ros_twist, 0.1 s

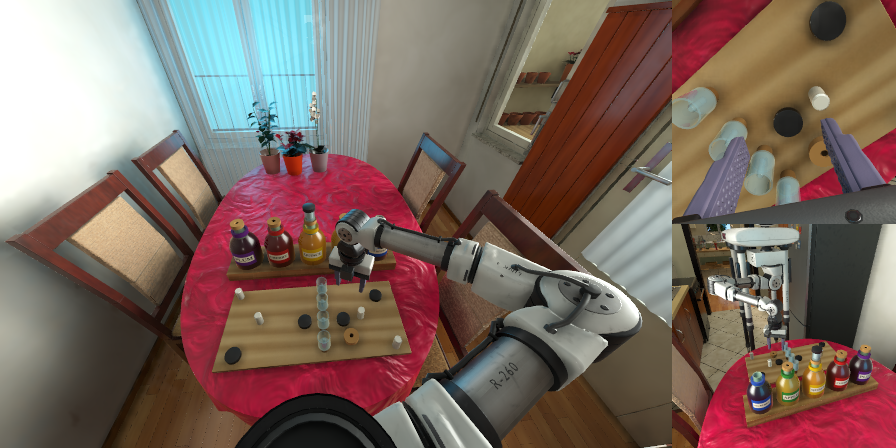R 627 -134 912, 1 -1 -100, -53 -85 0, 59. Base. Head -11 40. Camera 253 -17 1468, 75 -15 -64, -20 -98 0

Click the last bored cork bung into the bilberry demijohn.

twist: {linear: {x: -0.184, y: 0.024, z: -0.141}, angular: {x: 0.00, y: 0.00, z: 0.00}}
gripper: {position: 0.059}
cmd_vel: {linear: {x: 0.000, y: 0.000}, angular: {z: 0.00}}
head: {pan: 0.00, tilt: 0.00}
